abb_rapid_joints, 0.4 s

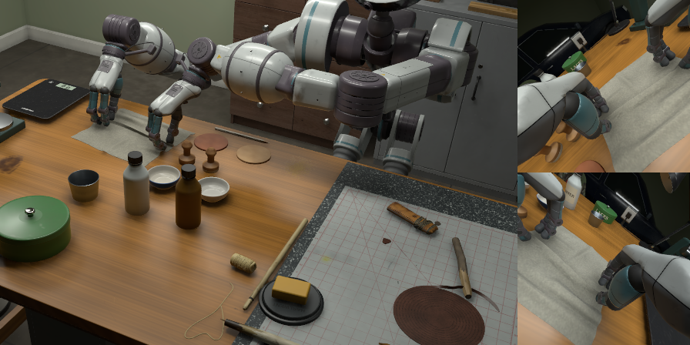R joints 26 59 42 111 69 -85 -4, 582 -645 937, 10 1 -99, 99 6 10, 17, tips 22 39 154, 30 76 154, 6 76 155. L joints 130 -14 -91 88 53 -85 88, 610 -441 936, 9 -2 -100, -95 30 -9, 17, tips 22 -39 153, 30 -77 154, 6 -77 155. Torso joints 314. Camera 1947 360 1840, -78 -31 -54, -40 91 6
T_ROB_R: MoveAbsJ [26.5,58.6,41.5,110.7,69.4,-84.8,-3.8], vmax, fine, tool0;
T_ROB_R: g_MoveTo 16.8;
T_ROB_R: Set_thumb [21.5,39.2,153.6];
T_ROB_R: Set_index [30.0,76.4,154.3];
T_ROB_R: Set_middle [6.1,76.4,154.7];
T_ROB_L: MoveAbsJ [129.8,-14.3,-91.1,88.0,52.8,-85.0,87.5], vmax, fine, tool0;
T_ROB_L: g_MoveTo 17.5;
T_ROB_L: Set_thumb [21.5,-39.0,152.8];
T_ROB_L: Set_index [30.0,-76.9,154.4];
T_ROB_L: Set_middle [5.7,-76.8,154.5];
Set_torso [314.2];

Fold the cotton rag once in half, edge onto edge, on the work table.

T_ROB_R: MoveAbsJ [27.2,62.9,38.0,108.7,70.7,-87.5,-1.7], vmax, fine, tool0;
T_ROB_R: g_MoveTo 17.4;
T_ROB_R: Set_thumb [21.3,38.8,153.7];
T_ROB_R: Set_index [30.2,76.4,154.2];
T_ROB_L: MoveAbsJ [128.8,-14.8,-89.0,84.5,58.0,-85.5,83.3], vmax, fine, tool0;
T_ROB_L: g_MoveTo 6.9;
T_ROB_L: Set_thumb [21.5,-45.8,152.1];
T_ROB_L: Set_index [30.0,-72.5,153.6];
T_ROB_L: Set_middle [5.7,-73.6,153.6];
